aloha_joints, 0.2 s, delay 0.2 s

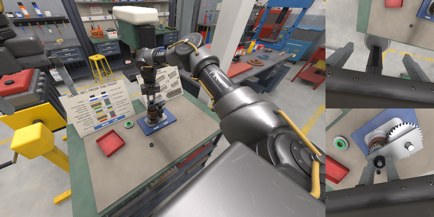R joints 105 23 -129 62 -66 27 -31, 652 -330 233, 0 0 -100, -33 -94 0, 24. L joints 160 -2 -138 96 -30 65 -167, 455 56 555, 0 0 -100, 0 -100 0, 110. Torso joints 922. Base. Head -35 43. Camera 119 -48 723, 60 -42 -68, -57 -82 0
[2.791, -0.028, -2.409, 1.676, -0.518, 1.131, -2.910, 1.00, 1.828, 0.401, -2.250, 1.079, -1.158, 0.475, -0.533, 0.22, 0.922, 0.000, 0.000, 0.000, -0.610, 0.749]

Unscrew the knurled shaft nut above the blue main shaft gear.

[2.792, -0.026, -2.408, 1.679, -0.518, 1.129, -2.909, 1.00, 1.844, 0.395, -2.287, 1.098, -1.125, 0.493, -1.515, 0.00, 0.922, 0.000, 0.000, 0.000, -0.610, 0.749]
